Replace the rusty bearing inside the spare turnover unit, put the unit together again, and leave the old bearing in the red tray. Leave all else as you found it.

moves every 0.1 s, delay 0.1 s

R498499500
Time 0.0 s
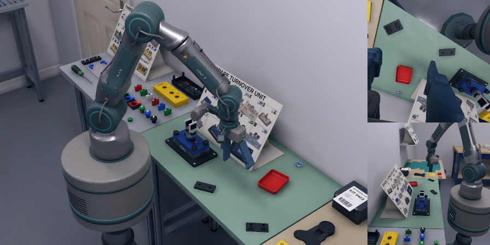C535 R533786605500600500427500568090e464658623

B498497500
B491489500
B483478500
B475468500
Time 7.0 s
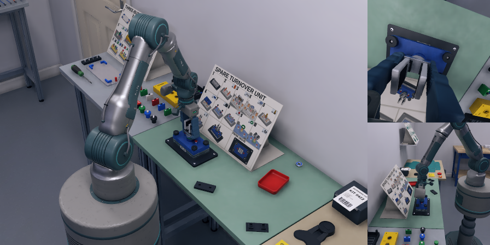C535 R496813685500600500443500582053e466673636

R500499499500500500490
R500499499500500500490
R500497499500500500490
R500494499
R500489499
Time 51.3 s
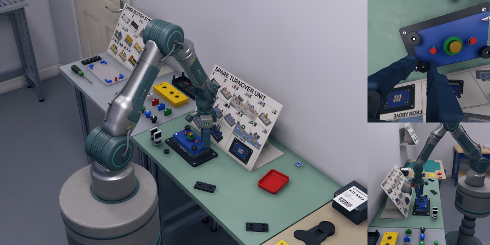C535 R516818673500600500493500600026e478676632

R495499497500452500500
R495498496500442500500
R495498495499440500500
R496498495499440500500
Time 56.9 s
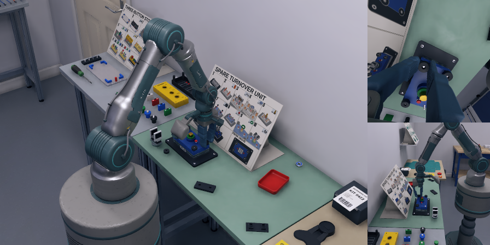C535 R515818668499600501445500417022e478675629

R504498498500441499500
R504498499500441499500
R503498500500444499500
R501498500500465499500
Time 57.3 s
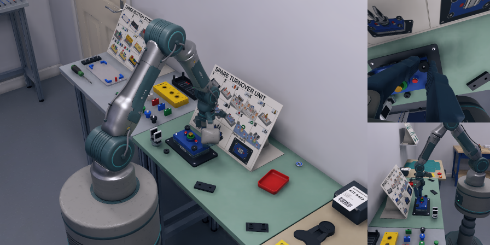C535 R517818667499600500530500404022e479675629

R499498500500487499500
hold
hold
R498498498501500500510
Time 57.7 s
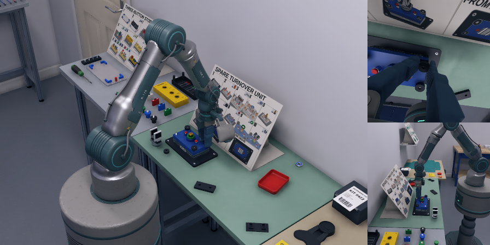C535 R518818667501600499549499413022e479675629

R498498497501505500507
R496497496500525500500
R495496497500547500500
R493495499500558500500
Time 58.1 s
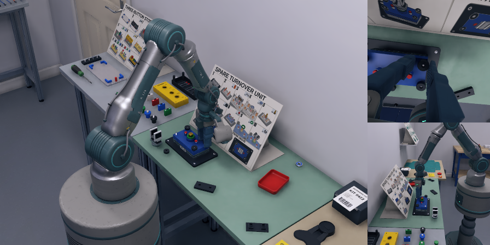C535 R516818666500600500526500403029e478674628

R492495500500560500500
R492495502500560500500
R493496503500560500500
R494497504500560500500
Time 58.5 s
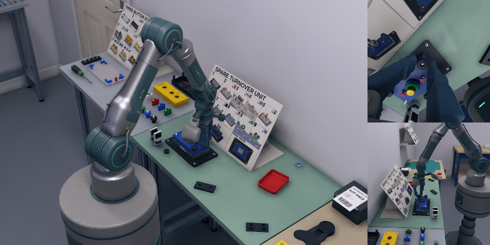C535 R514816667501600500441500419029e476673628

R495498505500560500500
R497499506500559500500
R499499507501559500500
R500500507501560500500
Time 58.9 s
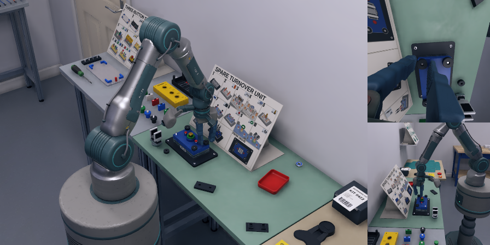C535 R512816670501600499400501496029e475673630

R502502506501560500500
R503503505501559500500
R505503505501559500500
R506502503500560499500
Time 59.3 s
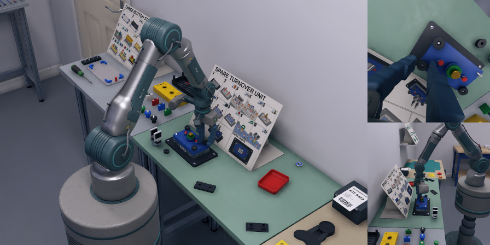C535 R513817673500600500434500575029e477675631

R506502500500556499500
R503501499501534499500
R501500499501512500500
hold
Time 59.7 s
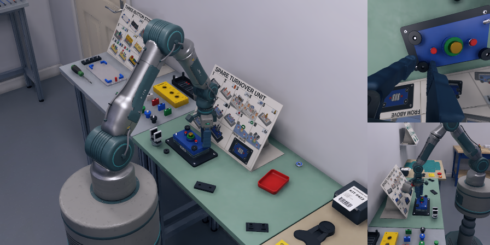C535 R515818673500600500493500600029e478677632

hold
hold
hold
R499498499500500499471
R499498498500496500500
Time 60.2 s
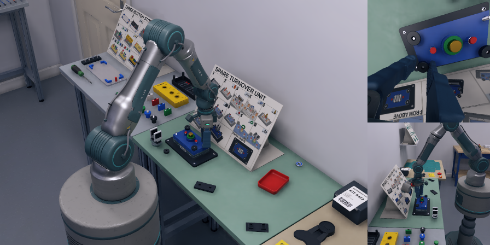C535 R516818673500600500493500600029e478676632

R497499498500475500500
R495499497500452500500
R495499496500442500500
R495499495499441500500
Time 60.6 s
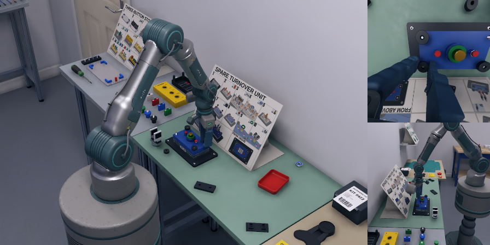C535 R514818672500600501449499586023e477676631

R496499495499440500500
R497499494499440500500
R498499494499440500500
R499499494499440500500
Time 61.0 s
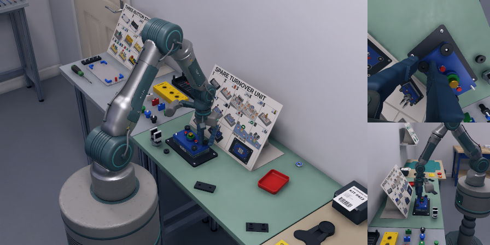C535 R513818670500600501401500514023e477675630

R500499495499440500500
R501499495499440500500
R502499496499440499500
R503499497500441499500
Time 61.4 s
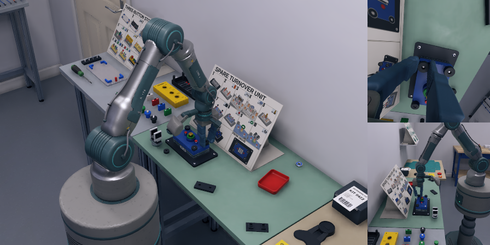C535 R514818668500600500428500431023e478674629

R503499498500441499500
R503499499500440499500
R503499500500440500500
R502499501500444500500
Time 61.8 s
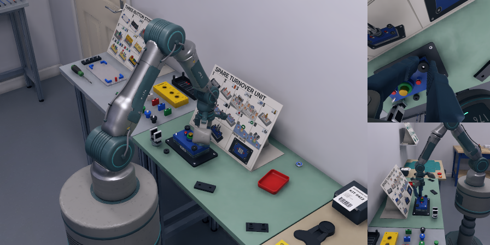C535 R517818667500600500508500400023e479675629

R500499501500465499500
R498499500500487499500
hold
hold
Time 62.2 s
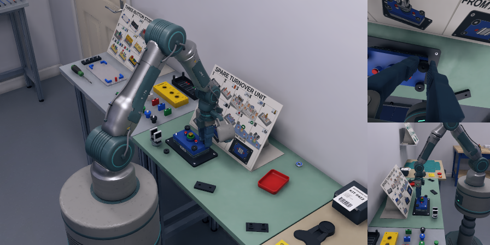C535 R518818667501600500549499413023e479675629

R497499498500500500510
R497499497500504500506
R495497496500525500500
R493496497500548500500
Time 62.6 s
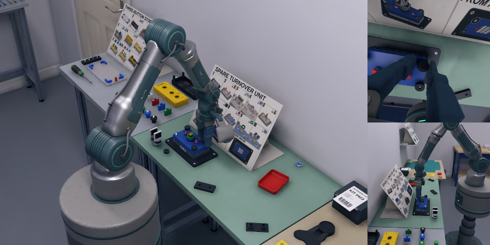C535 R517818667501600500536500407029e479675628

R492495498500559500500
R493495500500560500500
R493495502500560500500
R493496503500560500500
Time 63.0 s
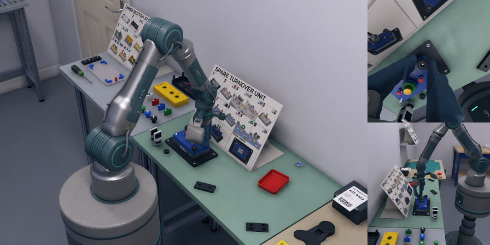C535 R514816667501600500450500414029e477673628

R494497505500559500500
R495498506500559500500
R497499506501560500500
R498500506501560500500
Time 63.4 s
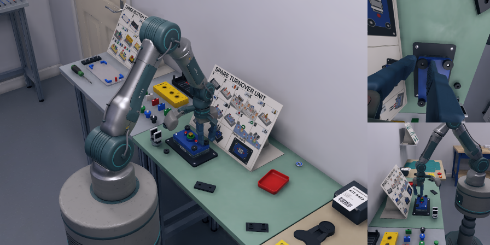C535 R512816669501600500401501485029e475673629

R500501506501559500500
R502502506500559500500
R503502506500560500500
R504502505501560500500
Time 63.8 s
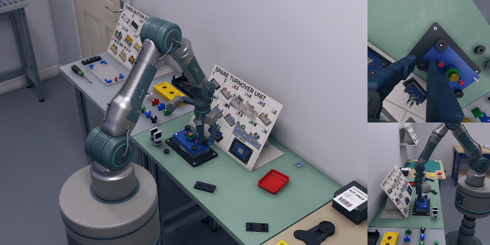C535 R513817672500600499427501568029e476675631

R506502502501559499500
R506502500500555499500
R504501500500535499500
hold
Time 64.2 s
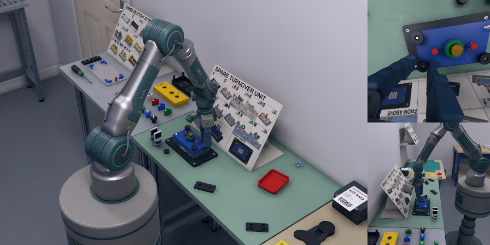C535 R516818673500600499492501600029e478677632

R499499499501501500500
hold
hold
hold
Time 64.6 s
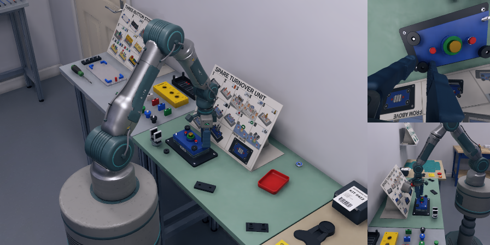C535 R515818673500600500493500600029e478676632

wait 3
R499498500
hold
hold
R500499499
R500499499500500500471
hold
R498499498500487500500
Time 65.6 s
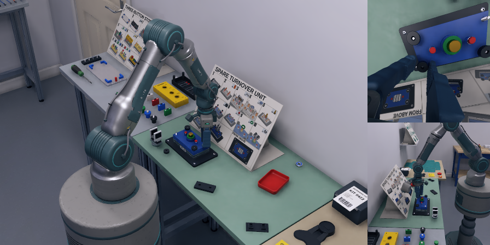C535 R516818673500600500493500600025e478676632

R496499497500463500500
R495498498500446500500
R495498497500440500500
R496498497500439500500
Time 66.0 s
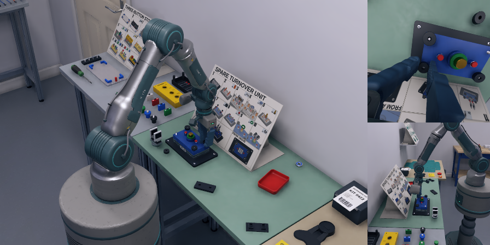C535 R514818672500600500432500573022e477676631

R496498496500439500500
R497498496500439500500
R498498496500439500500
R499498496500440500500
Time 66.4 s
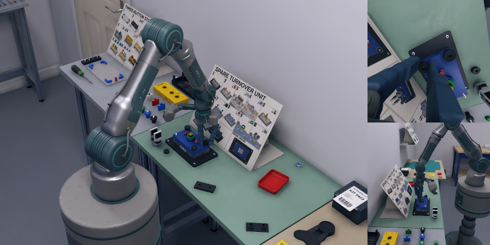C535 R513818669500600500400500492022e477675630

R500498497500440500500
R501498497500440500500
R501498498500439500500
R502498498500439499500
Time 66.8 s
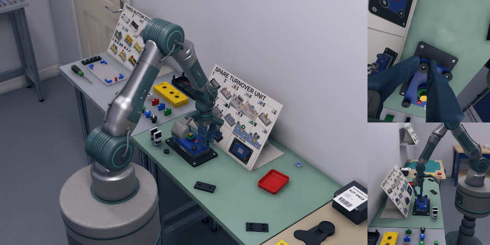C535 R515818667499600500444500417022e478675629

R502498499500439499500
R502498500500440500500
R502498501500440500500
R500498501500453500500
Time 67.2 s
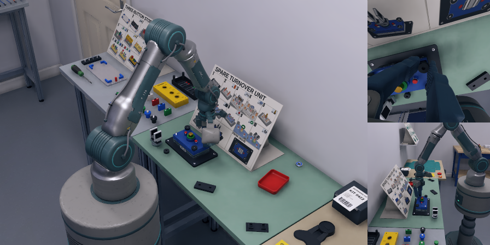C535 R517818667500600500530500404022e479675629

R498498500501476500500
hold
hold
hold
